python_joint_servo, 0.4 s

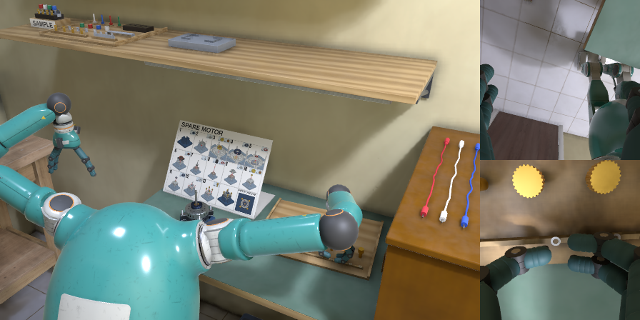R joints 96 130 -86 115 -74 72 -74, 323 -540 873, -1 -2 -100, -18 -98 2, 14, tips 0 -17 129, 12 15 131, -12 15 131. L joints 127 109 -57 122 -52 115 -37, 320 341 1095, 0 0 -100, 0 -100 0, 126, tips 0 75 145, 12 -74 147, -12 -74 147. Torso joints 379. Camera -834 -500 1815, 86 20 -46, 22 -98 0
right.servo_j([1.681, 2.269, -1.505, 2.008, -1.294, 1.264, -1.291])
right.gripper.move(0.014)
right.move_thumb(0.000, -0.017, 0.129)
right.move_index(0.012, 0.015, 0.131)
right.move_middle(-0.012, 0.015, 0.131)
left.servo_j([2.215, 1.904, -0.992, 2.127, -0.899, 2.004, -0.654])
left.gripper.move(0.126)
left.move_thumb(0.000, 0.075, 0.145)
left.move_index(0.012, -0.074, 0.147)
left.move_middle(-0.012, -0.074, 0.147)
torso.move(0.379)

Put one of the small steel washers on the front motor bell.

right.servo_j([1.678, 2.267, -1.504, 2.017, -1.299, 1.257, -1.279])
right.gripper.move(0.015)
right.move_thumb(0.000, -0.017, 0.130)
